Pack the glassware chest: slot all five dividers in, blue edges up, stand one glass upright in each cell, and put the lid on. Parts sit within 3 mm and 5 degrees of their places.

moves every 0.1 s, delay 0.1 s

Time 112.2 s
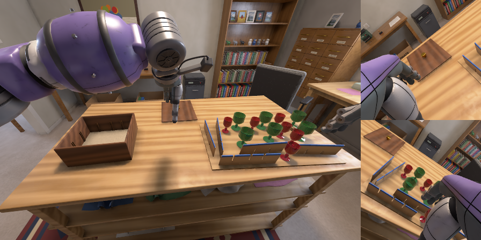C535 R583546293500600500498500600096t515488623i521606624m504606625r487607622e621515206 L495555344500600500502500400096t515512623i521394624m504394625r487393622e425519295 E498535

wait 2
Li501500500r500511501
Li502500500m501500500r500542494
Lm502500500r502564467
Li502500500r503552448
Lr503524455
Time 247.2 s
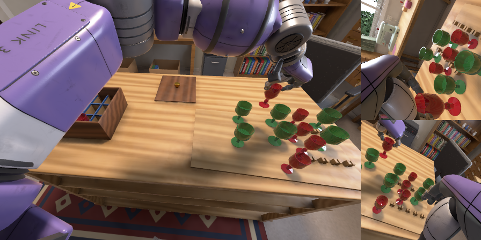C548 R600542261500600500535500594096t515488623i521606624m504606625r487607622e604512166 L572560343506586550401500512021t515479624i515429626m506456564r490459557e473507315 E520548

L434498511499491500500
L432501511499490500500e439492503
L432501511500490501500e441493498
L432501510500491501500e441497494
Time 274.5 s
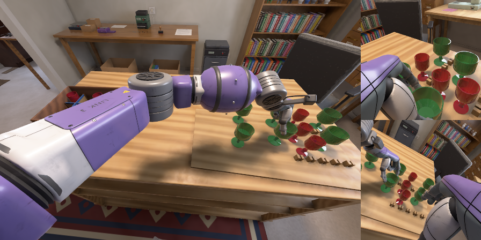C548 R600542261500600500535500594096t515488623i521606624m504606625r487607622e604512166 L593588325538587468436500423033t515486624i515420626m507456569r490460561e483545313 E520548

L499451500e499471506
L499443500m500500497r500499497e499469504
L495444500e496472503
L475456501m500500497r500499498e477478510
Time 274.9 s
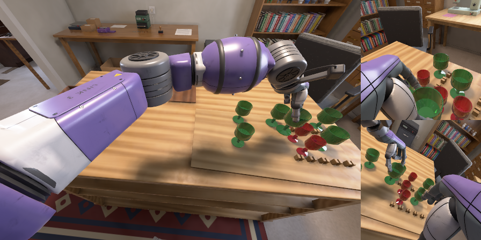C548 R600542261500600500535500594096t515488623i521606624m504606625r487607622e604512166 L592567325538587468436500423033t515486624i515420625m507456566r490459558e483533315 E520548

L453473504500501500500e454488516
L437487506m500499498r500499499e438499516
L430495506e432503512
L428502506499501500500e430505506
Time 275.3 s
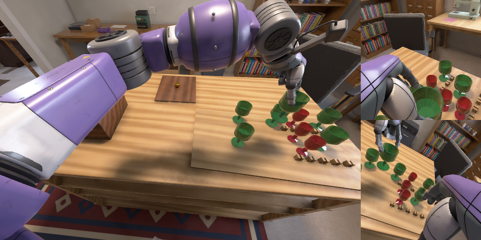C548 R600542261500600500535500594096t515488623i521606624m504606625r487607622e604512166 L576557327539587468436501424033t515486624i515420625m507456564r490458556e467530320 E520548

L428502505e430505499
L427501506e430504492
L427502506499501501500e430504485
L427502505499502501500e432504479
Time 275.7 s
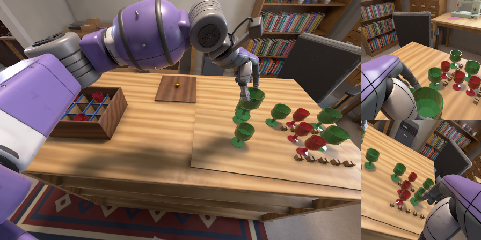C548 R600542261500600500535500594096t515488623i521606624m504606625r487607622e604512166 L543557330539586468435501424033t515486624i515420625m507455563r490458556e430532318 E520548

L428501505e437502474
L428502506e438502468
L427502506e443500463
L428502506500502500500e448497459
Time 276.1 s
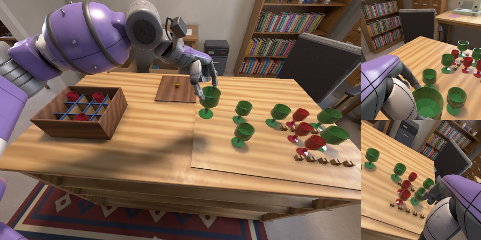C548 R600542261500600500535500594096t515488623i521606624m504606625r487607622e604512166 L513557332538587467434501425033t515486624i515420625m507455563r490458556e405533306 E520548

L426502506
L427501506
L428501506499501501500
L428501506
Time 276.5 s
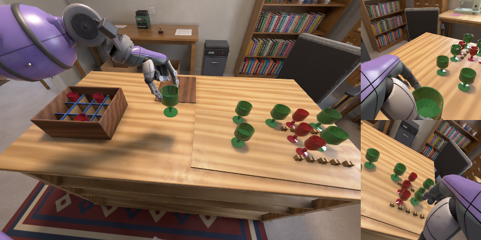C548 R600542261500600500535500594096t515488623i521606624m504606625r487607622e605512166 L483558335538587467433501426033t515486624i515420625m507455563r490458556e387531287 E520548

L428501506
L428501506500501500500
L428501506
L428501506
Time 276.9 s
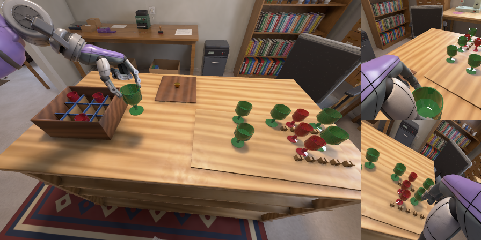C548 R600542261500600500535500594096t515488623i521606624m504606625r487607622e604512166 L456558337537587466432501426033t515486624i515420625m507455563r490458556e380528275 E520548

L431501506500501501500e494499487
L436502505
L444504504
L464509503499501501500
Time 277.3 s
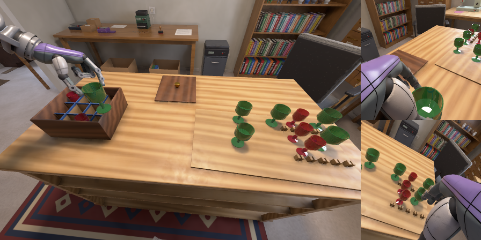C548 R600542261500600500535500594096t515488623i521606624m504606625r487607622e604512166 L424558339537587467432501427033t515486624i515420625m507455563r490458556e377526267 E520548

L483513502
L495510501
hold
hold
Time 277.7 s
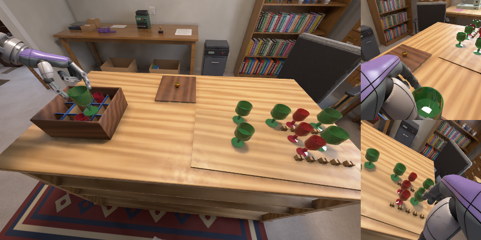C548 R600542261500600500535500594096t515488623i521606624m504606625r487607622e604512166 L417562340537586466431500427033t515486624i515420625m507455563r490458556e377526268 E520548

hold
hold
hold
L501500500
Lt500486498r500499500
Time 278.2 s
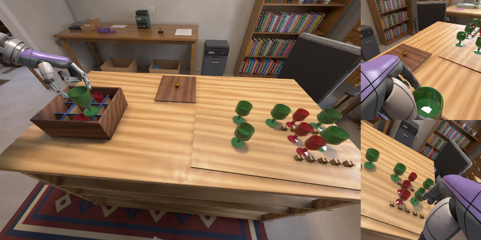C548 R600542261500600500535500594096t515488623i521606624m504606625r487607622e604512166 L417562340536587466431500427033t515486624i515420625m507455563r490458556e377526268 E520548

hold
hold
L499507499500500498500
L499515499500500497500
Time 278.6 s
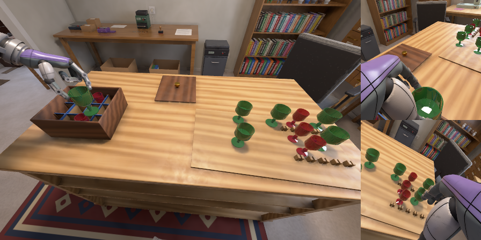C548 R600542261500600500535500594096t515488623i521606624m504606625r487607622e604512166 L417563340537586465431501427033t514486624i515420625m507455563r490457556e377526268 E520548

L499524499
L499530499
L500532500
L500532500
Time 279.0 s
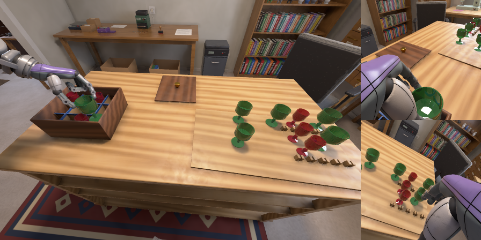C548 R600542261500600500535500594096t515488623i521606624m504606625r487607622e604512166 L417575340538586465431502427033t514486624i515420625m507455563r490457556e377527268 E520548

L500528500
L500525500
L500521500
L500518500
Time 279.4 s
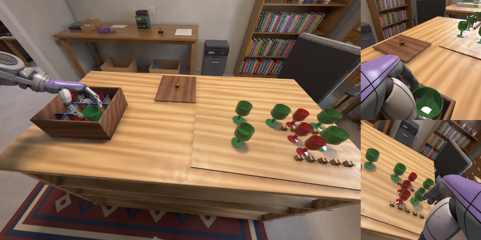C548 R600542261500600500535500594096t515488623i521606624m504606625r487607622e604512166 L417586340538586465431502427033t514486624i515420625m507455563r490457556e378528270 E520548

L500514500
L500511500
L500507500
L500502500
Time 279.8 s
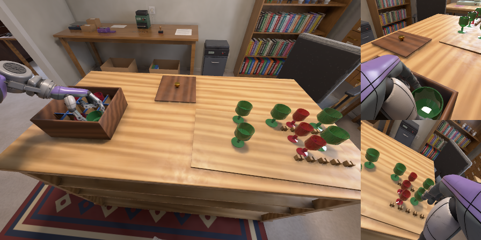C548 R600542261500600500535500594096t515488623i521606624m504606625r487607622e604512166 L417590340539586466431502427033t514486624i515420625m507455563r490457556e378529271 E520548

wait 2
Lt501493500i501507500
Lt501500500i500501500
Lt500501500i500499500
Lt500502500i500499500
Li500498500
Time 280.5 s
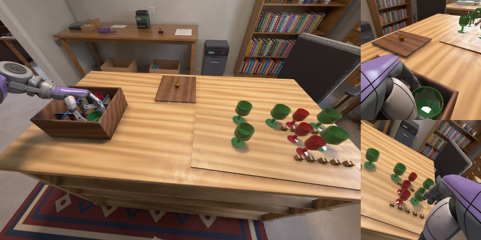C548 R600542261500600500535500594096t515488623i521606624m504606625r487607622e604512166 L417591340538586466431502427036t514488624i515418626m507455563r490457556e378529271 E520548

Lt500502500
Lt500501500
hold
hold
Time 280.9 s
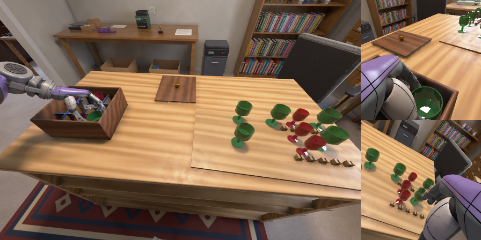C548 R600542261500600500535500594096t515488623i521606624m504606625r487607622e604512166 L417591340538586465431502427037t514489624i515417626m507455563r490457556e378529271 E520548

L498492502
L498482504t500502500
L508472505t500501500m500500501r500500501
L522469505m500501504r500501503
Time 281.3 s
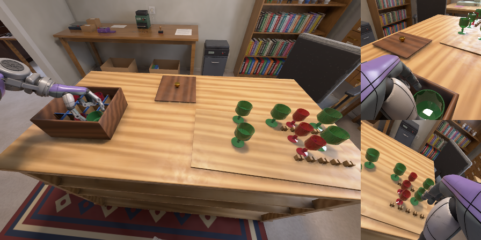C548 R600542261500600500535500594096t515488623i521606624m504606625r487607622e605512166 L417586341538586466431502427038t514490624i515417626m507455563r490457556e378528270 E520548

L543479508m500500506r500502506
L560491512500499500500t501499500m500500506r500503507
L567500513m500500506r500502506
L569501513500499500500m500501505
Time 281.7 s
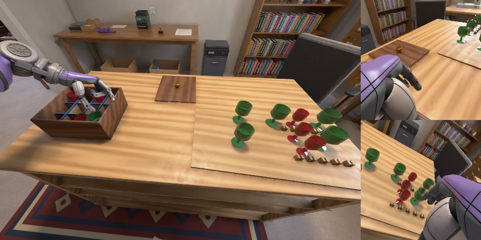C548 R600542261500600500535500594096t515488623i521606624m504606625r487607622e604512166 L436579344538586466432501427038t515490624i515417626m507456569r490460563e381530276 E520548

L570500512r500500502
L569499513e519508532
L568500513501499500500
L568500513
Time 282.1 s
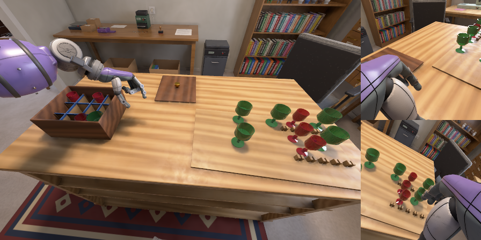C548 R600542261500600500535500594096t515488623i521606624m504606625r487607622e605512166 L465579350538586466432501427037t515489624i515417626m507457574r490460566e389534290 E520548

L568501511500499500500m500500501
L569500510500498500500
L570501507e540502534
L570501504
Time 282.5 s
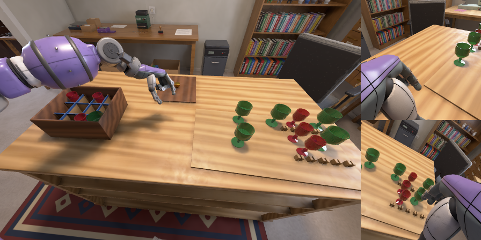C548 R600542261500600500535500594096t515488623i521606624m504606625r487607622e605512166 L494579354538586466433501426037t515489624i515417626m507457574r490460566e405537305 E520548

L569500502501499500500
L568501501500498500500
L570500501e555498524
L570501501500499501500e559497520
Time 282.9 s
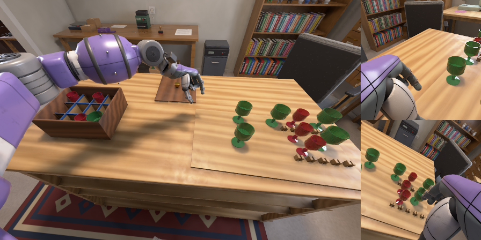C548 R600542261500600500535500594096t515488623i521606624m504606625r487607622e605512166 L523579354539586467434500425037t515489624i515417626m507457574r490460566e426537316 E520548

L569501500501499501500e560497515
L568501500e560498509
L563501501501498500500e558499504
L553502501e552500500
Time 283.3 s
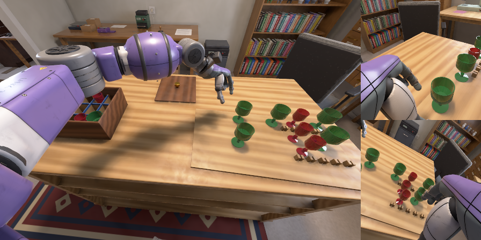C548 R600542261500600500535500594096t515488623i521606624m504606625r487607622e605512166 L552579354538586467435500424037t515489624i515417626m507457574r490460566e452536321 E520548

L535507501
L519510501
L507508501
hold
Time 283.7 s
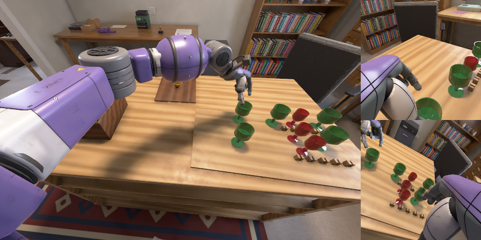C548 R600542261500600500535500594096t515488623i521606624m504606625r487607622e604512166 L565582354538587468436500424037t515489624i515417626m507457574r490460566e462538320 E520548

hold
hold
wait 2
L499500500
hold
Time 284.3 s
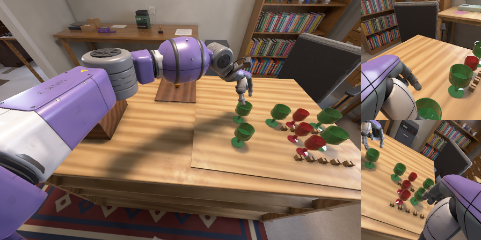C548 R600542261500600500535500594096t515488623i521606624m504606625r487607622e604512166 L565582354539587468436501423037t515489624i515417626m507457574r490460566e462538320 E520548

hold
hold
Lt500505500i500496500
hold
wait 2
